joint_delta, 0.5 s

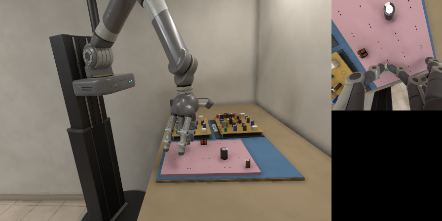R joints 9 43 -7 109 2 33 68, 554 -134 78, 0 0 -100, -18 -98 0, 9, tips 0 -18 176, 30 107 170, 0 14 179, -30 109 169. Torso joints 902. Base. Camera 780 -785 381, -42 87 -26, 91 40 -10

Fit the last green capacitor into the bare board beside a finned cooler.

R499455601540354500272491t500504499i500499501m500494497r500496501 B500500500
